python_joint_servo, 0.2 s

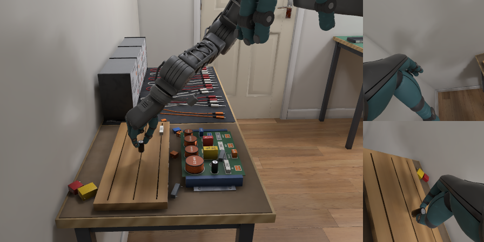R joints 9 34 -39 104 0 -63 31, 497 -210 77, 6 -26 -96, 98 22 1, 5, tips 15 32 124, 16 59 125, 7 45 63, -10 42 57. L joints 49 60 -30 135 58 -100 53, 449 242 459, 0 0 -100, -100 0 0, 96, tips 15 12 123, 21 -106 124, 4 -106 125, -13 -107 122. Torso joints 483. Base. Camera 702 497 514, -38 -81 -45, -90 43 -1
right.servo_j([0.159, 0.589, -0.688, 1.820, -0.004, -1.104, 0.538])
right.gripper.move(0.005)
right.move_thumb(0.015, 0.032, 0.124)
right.move_index(0.016, 0.059, 0.125)
right.move_middle(0.007, 0.045, 0.063)
right.move_ring(-0.010, 0.042, 0.057)
left.servo_j([0.852, 1.047, -0.516, 2.362, 1.020, -1.751, 0.931])
left.gripper.move(0.096)
left.move_thumb(0.015, 0.012, 0.123)
left.move_index(0.021, -0.106, 0.124)
left.move_middle(0.004, -0.106, 0.125)
left.move_ring(-0.013, -0.107, 0.122)
torso.move(0.483)
base.move(0.000, 0.000, 0.000)

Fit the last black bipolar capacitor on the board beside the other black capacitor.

right.servo_j([0.122, 0.598, -0.700, 1.917, -0.023, -1.162, 0.544])
right.gripper.move(0.000)
right.move_thumb(0.016, 0.042, 0.121)
right.move_index(0.017, 0.048, 0.121)
right.move_ring(-0.010, 0.043, 0.056)
left.servo_j([0.851, 1.048, -0.515, 2.363, 1.021, -1.751, 0.931])
